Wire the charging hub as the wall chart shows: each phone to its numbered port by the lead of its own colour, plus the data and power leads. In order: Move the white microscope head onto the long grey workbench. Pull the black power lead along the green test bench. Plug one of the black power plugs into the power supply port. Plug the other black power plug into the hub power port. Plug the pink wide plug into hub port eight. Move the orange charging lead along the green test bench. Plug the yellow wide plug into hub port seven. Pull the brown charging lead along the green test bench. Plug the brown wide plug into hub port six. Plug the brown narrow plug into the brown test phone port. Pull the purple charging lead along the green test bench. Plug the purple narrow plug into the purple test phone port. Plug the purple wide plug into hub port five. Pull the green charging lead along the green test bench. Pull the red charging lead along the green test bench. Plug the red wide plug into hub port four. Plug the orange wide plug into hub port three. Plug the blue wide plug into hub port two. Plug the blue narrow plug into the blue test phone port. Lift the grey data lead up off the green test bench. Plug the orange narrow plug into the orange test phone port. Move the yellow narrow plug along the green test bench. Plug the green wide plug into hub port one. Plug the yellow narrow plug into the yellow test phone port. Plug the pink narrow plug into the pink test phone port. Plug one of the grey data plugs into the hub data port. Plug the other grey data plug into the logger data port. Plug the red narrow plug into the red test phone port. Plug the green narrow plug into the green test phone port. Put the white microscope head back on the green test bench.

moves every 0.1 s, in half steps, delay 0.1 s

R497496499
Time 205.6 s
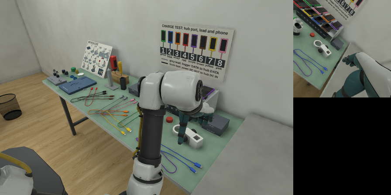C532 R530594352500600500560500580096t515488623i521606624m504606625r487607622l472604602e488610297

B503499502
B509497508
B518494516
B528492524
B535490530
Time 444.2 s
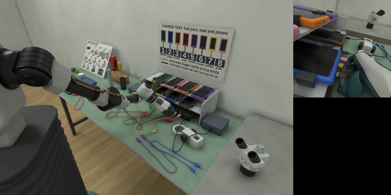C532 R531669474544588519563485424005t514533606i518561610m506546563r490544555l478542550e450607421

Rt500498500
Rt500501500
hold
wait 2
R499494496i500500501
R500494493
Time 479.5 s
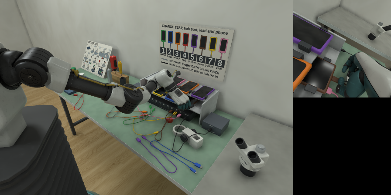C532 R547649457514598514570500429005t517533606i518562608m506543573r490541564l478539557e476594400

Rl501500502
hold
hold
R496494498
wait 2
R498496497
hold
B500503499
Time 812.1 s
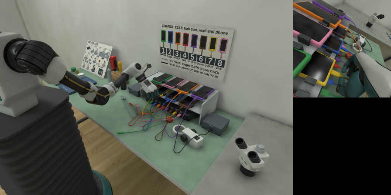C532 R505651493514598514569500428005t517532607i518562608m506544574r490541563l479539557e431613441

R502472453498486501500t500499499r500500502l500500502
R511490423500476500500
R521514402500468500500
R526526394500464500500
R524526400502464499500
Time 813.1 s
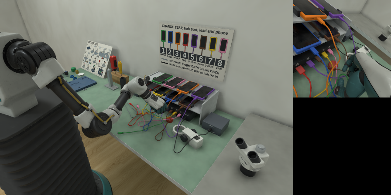C532 R512654457508598519592500461010t518529606i518565608m506544574r490541566l478539560e443619389

hold
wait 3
R498496501
hold
hold
hold
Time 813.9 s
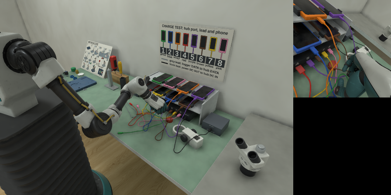C532 R512654457508598518592500461010t518529606i518565608m506544574r490541566l478539560e443619390

B500502504
B500508517
R498496501 B500517534
B499524549
B499530559
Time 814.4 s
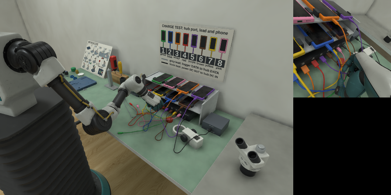C532 R505655470506598519595500468010t518529606i518565608m506544574r490541566l478539560e440619395

B499532565
B499532564
B499528557
B499522545
B499515531
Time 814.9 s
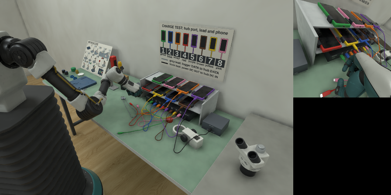C532 R472654507502598520599500490010t518529606i518565608m506544574r490541566l478539560e427619420

B500507514
hold
hold
hold
hold
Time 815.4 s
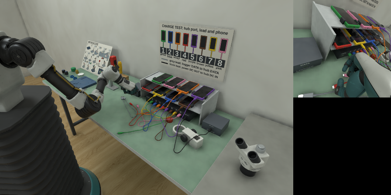C532 R467655512501598520600500494010t518529606i518565608m506544574r490541566l478539560e423619425

hold
R496496501
hold
hold
hold
R511502483500494500500
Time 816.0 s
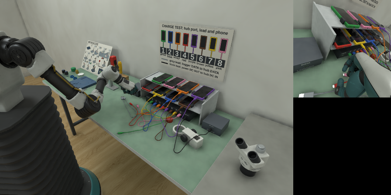C532 R466654512501598520600500494010t518529606i518565608m506544574r490541566l478539560e423619425

R524510465500488500500
R537514447500480500500
R543514435502474499500
R544518430503472501500
R537522437501472502500
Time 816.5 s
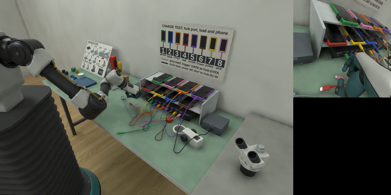C532 R474658501499598520600499508010t518529606i518565608m506544574r490541566l478539560e437607409

R524528453501478502500
R513528472500488500500
R507518486500494500500
hold
hold
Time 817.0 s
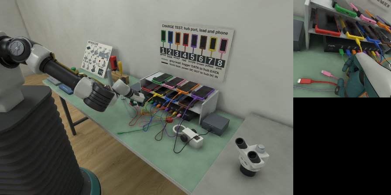C532 R480665491495598520597500524010t518529606i518565608m506544574r490541566l478539560e448589399

hold
R497504517499498498500t500501500i500499500
R493512533499496498500
R490520543500496500500
R491524540500496500500
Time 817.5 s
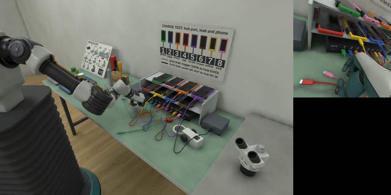C532 R480666494495598520597500526009t518530606i518564608m506544574r490541566l478539560e444596401

R492528527
R495528511
R502518503
R508504502
R509496503
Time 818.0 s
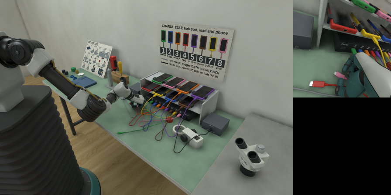C532 R479674500494598520596500527009t518530606i518564608m506544574r490541566l478539560e435609407

R508496502
R503500501
R498502501
R496502501
R496502501
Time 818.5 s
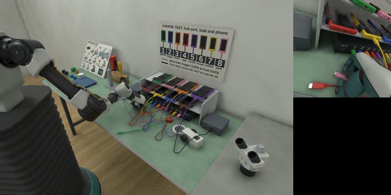C532 R480674500494598520596500527009t518530606i518564608m506544574r490541566l478539560e435609408

hold
hold
Rt500503500i501495500
hold
Rt500503500i500495500
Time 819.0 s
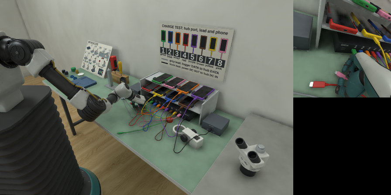C532 R480675500494598520596500527006t518532606i518562608m506544574r490541566l478539560e434609408

Rt500503500i500495500
Ri500495500
Rt500499500i500499500
Rt500506497i501493496m500500499r500500499l501500499
Rt502514493i503487492m500500497r500500497l501500497
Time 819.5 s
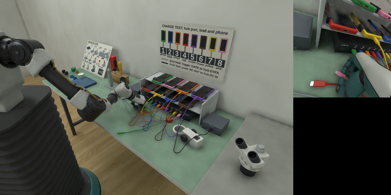C532 R480675500494598520596500527002t518533606i518557608m506544574r490541566l478539560e434609408

R500496500t502518490i504483489m500500497
R500488500t502518490m500500497r500500497l501500497
R499476498t502517491i504484490m500500497r500500497l501500497
R499456498t501512494i502488493m500500497
R499442496t501509496i502491496m500500497r500500497l500500498
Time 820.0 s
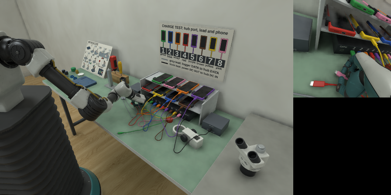C532 R480672500494598520596500527001t518534606i519557608m506544569r490540561l479539555e436608407

R499438496500498500500t501509495i500491494m500500497l500500498
R499446496t501508496i496492495m500500497r500501497l500501498
R498466501m500500497l500501498
R498488501
Rm500501498r500501499l500501499
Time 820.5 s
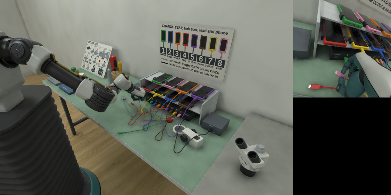C532 R481660499494598520596500528001t517534607i518557608m506544564r490541557l479540552e447594404

hold
R500492500
R504472499500506500500t500509495r499501499l500501499
R511450498499512498500
R524446496497520499500
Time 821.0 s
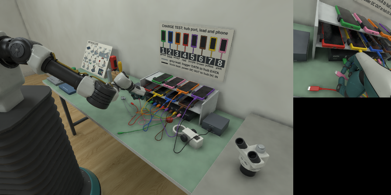C532 R482656499495598520597500525001t517534607i518557608m506545563r490542556l478541551e449590404

R536454496496530501500t501510495i502490494r500501500
R544458497494534499500t501509496
R547458498493534497500t501510495
R546458493494534499500t501509496
R543462488496534501500t500510495i502490493
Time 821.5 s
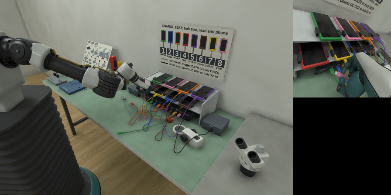C532 R493645498501599517600500497001t516534606i518557609m506545563r490543556l478542551e454582410

R542464484497536499500t500509496i502490494
R544468483501536497500
R544470483501534497500t501509495i502489493
R544470483502534499500t501508496i502490494
R544472483502536499500
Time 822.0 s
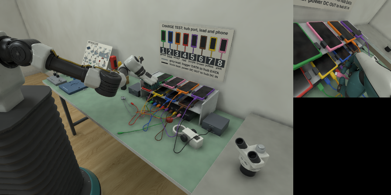C532 R505637494506599515594499465001t515534606i518557609m506545563r490543556l478542551e454583416

R547474483502536496500
R550482488502534496500t501509495i503489493
R550492493502532496500t500508496i502490494
R543512503501526497500t501510495i500490493
R533526509499516498500t502512494
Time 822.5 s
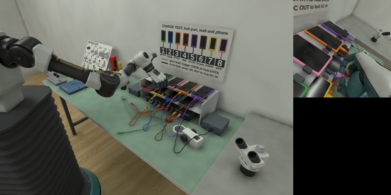C532 R519633491513598515578499438001t514534606i521556608m506545563r490543556l478542551e450591429

R516520509499506498500t503514493i501487491
R502504503501502497500t503515492i501486490
Rt503514492i501486490
Rt504510495i503488492m500501499r500500499
Rt503508496i502490493
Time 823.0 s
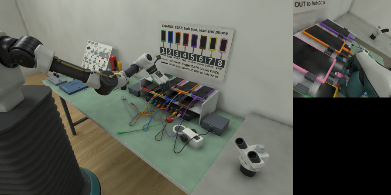C532 R523637493514598514575499434001t513535606i518556609m506545563r490543556l478542551e445595439

hold
hold
R496496498
hold
hold
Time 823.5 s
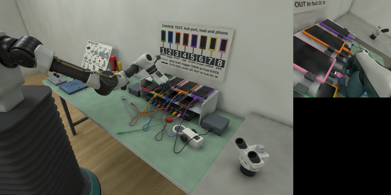C532 R523637493514598514575499434002t514534607i518556608m506546562r490543555l478542550e445595439

hold
hold
hold
hold
R500496500499504506500
R504496502497508514500
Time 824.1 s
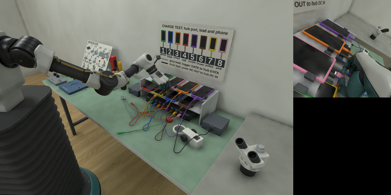C532 R523637493514598514575499434002t514534607i518556608m506546562r490543555l478542550e445595439

R506494506497508517500
R503494505496506515500t501509494i502492495
R499496503498504508500
R497496499499502503500
R497496495
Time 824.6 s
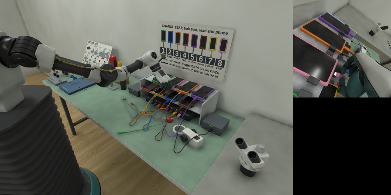C532 R524637494503599511570506429002t515534607i520556608m506546562r490543555l478542550e443590452

hold
hold
R498496497501502502500
R498496497502504503500
R498496497504506502500
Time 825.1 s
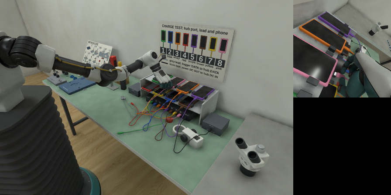C532 R524637494502599511570507429002t514534607i520556608m506546562r490543555l478542550e443590453

R499496496504506502500
R499496496501504502500
hold
Ri500492496
hold
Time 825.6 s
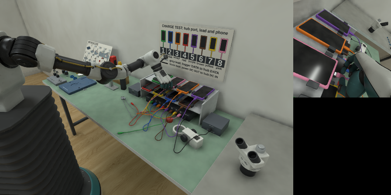C532 R525638494500599513567509426002t514534607i520556608m506546562r490543555l478542550e443588455

hold
hold
R495494496
R494494494
hold
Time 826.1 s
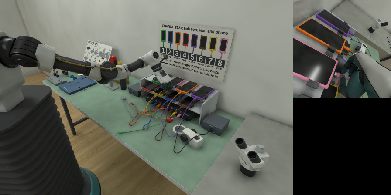C532 R524638494500599513567509426002t513534606i518556609m506546562r490543555l478542550e443588454

hold
hold
R498494501
R501494504
R501494504
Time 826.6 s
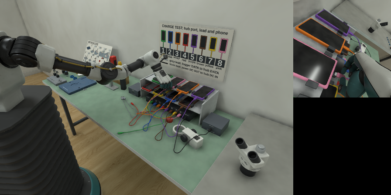C532 R525637494500599513567509426001t513534606i518556609m506546562r490543555l478542550e443588454

R501494502
R500494500
R500494500
Rt503510494i503489492m500499501
Rt504512493i503487491
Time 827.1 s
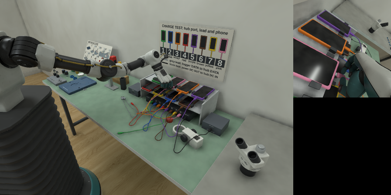C532 R525637495500599512567509426001t513535606i518557609m506546562r490543555l478542550e442586458

Rt504513493i501487491
Rt505515492
Rt504511494i501489493m500501499
Rt503508495i501491494
hold
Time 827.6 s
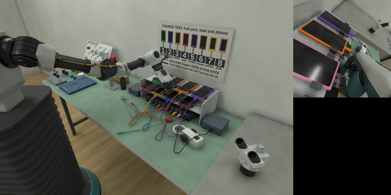C532 R526637495500599513567509426001t513535607i519556608m506545563r490543555l478542550e442586459

hold
hold
R496496498
R497494499
R498494501
R498494501t503510494i502489493m500499501
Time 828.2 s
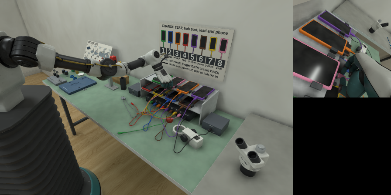C532 R526637495500599513567509426001t513534607i518556608m506546562r490543555l478542550e442585459

Rt504512493i503487492
Rt504514492i503486491
Rt504516490i503484489
Rt505517489i504483488
Rt505518488
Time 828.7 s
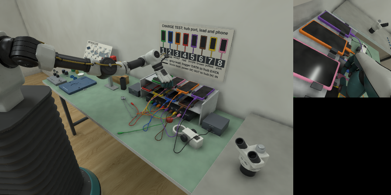C532 R526637495500599513567509426001t513535607i519556608m506545563r490543555l478542550e442584461

R496494501
R496494501499500498500
R494494499494500494500
R493494500491500489500
R494494502487500484500
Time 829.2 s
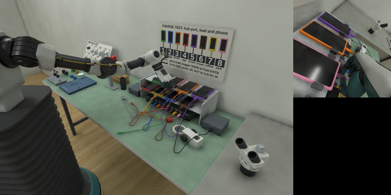C532 R526637496502599511567507426001t512535607i519556609m506545563r490543555l478542550e441584461

R494494502486500483500
R494494502488498486500
R494494502493498493500
R496494501501500502500
R497494499508500509500
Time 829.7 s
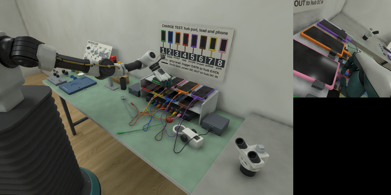C532 R526637496513599500567492426001t512535607i519556609m506545563r490543555l478542550e438587464

R499494498512500511500
R499494498512500511500
R497494499508500509500
hold
Ri504482487
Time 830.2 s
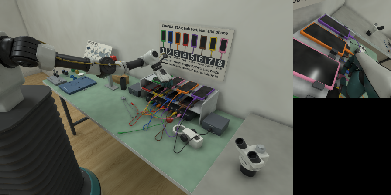C532 R526637496504600508567503426001t512535607i518556609m506545563r490543555l478542550e440584463

hold
hold
hold
R497494499502500492500
R497494499503498486500
R497494499502498484500
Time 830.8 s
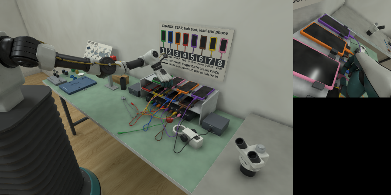C532 R526637496506599509567503426001t512535607i519556609m506545563r490543555l478542550e441585462

R498494501501500483500
R498494501501500487500
R499492503504498495500
R501492502509500503500
R501492502514500510500
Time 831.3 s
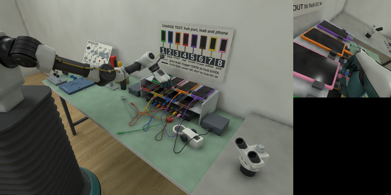C532 R527637496516598510568497426001t512535606i519556609m506545563r490543555l478542550e440592455

R501492502512500511500
R501494502510500508500
hold
hold
hold
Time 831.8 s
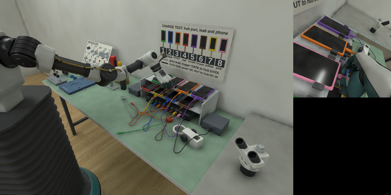C532 R527637496509598519567508426001t512535607i519556609m506545563r490543555l478542550e443590453

hold
R497494499t503510494i502490494
R495494496t501500500i500499500
Rt500498500i500502500
R495496496t499495500i499505500
R488496489498500494500t501494500i499507500m500499503r500499502l500499501
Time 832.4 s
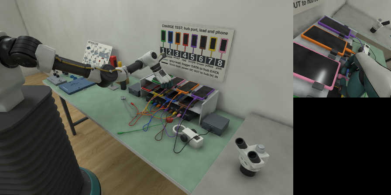C532 R527637496509598519567508426002t512533607i519557608m506545563r490543555l478542550e443591451

R478498481498498489500t503498500m500500506r500498506l501498505
R476500478497496488500t504501500m500500506r500499504l500499504
R477502479498496489500t504502499i500500499m500500506r500497504l501498504
R484500487m500499505r500498504l501499504
Rm500499504l501499504
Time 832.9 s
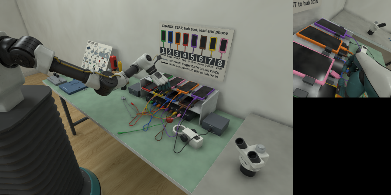C532 R522638492518597517569500428007t516531606i518563608m506544571r490540561l478539556e445595439

R497496499m500500502
Rr500500502
Rl500500501
Rm500500501r500501501
R496496501500502500500r500501501
R493498504499506498500
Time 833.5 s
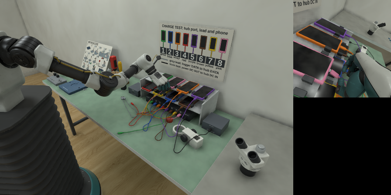C532 R522638492517597517569500428007t517531606i518563608m506543574r490539565l479539559e445595438

R492502506499506498500
R495504503
R497506499
hold
R496498498
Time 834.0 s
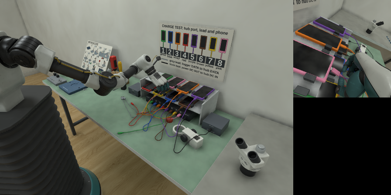C532 R521639493518597516567500426007t517531606i518563608m506543574r490540566l479539560e443597441

Rt500504500i500495500
hold
R499496498t500504500i500495500
Ri500495500
Rt500502500i500495500
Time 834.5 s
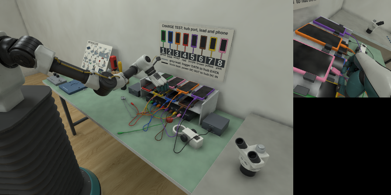C532 R521640493519597516567500426001t517535606i518558608m506543574r490540566l479539560e443597441

Rt500502500i500495500
Rt500500499i500498499
Rt501506497i501493496m500500498r500500498l500501498
Rt501510495i502490494m500500497r500500497l501500497
Rt501507497i501493496m500500497r500500497l501501497
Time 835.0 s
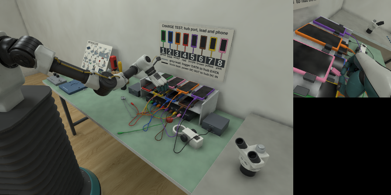C532 R521640493519597516567500426000t517537605i519553607m506543574r490540566l479539559e443597441

Rt501508496i501492495m500500497r500500497l501501497
R499492498500498500500i502491495m500500497r500500497
R499486496500496500500m500500497r500500497l500500498
R503482493500496500500t501509495m500500497r500500497l500500498
R504484495500496500500t502511494i503489493m500500497l500500498
